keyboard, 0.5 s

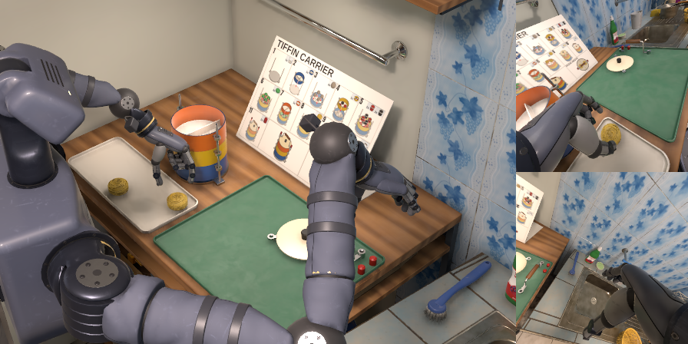R 193 940 1050, 0 100 0, 88 0 47, 96, tips 15 -12 123, 21 106 124, 4 106 125, -13 107 122, -28 104 102. L -216 1242 1517, 4 94 -33, -99 0 -12, 40, tips 15 -9 125, 15 -84 126, 6 -44 75, -10 -40 67, -21 -39 60. Base. Camera 1332, -1 63 78, 100 1 0

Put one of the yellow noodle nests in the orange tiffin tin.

L> a1 f22 k1 e1 l1
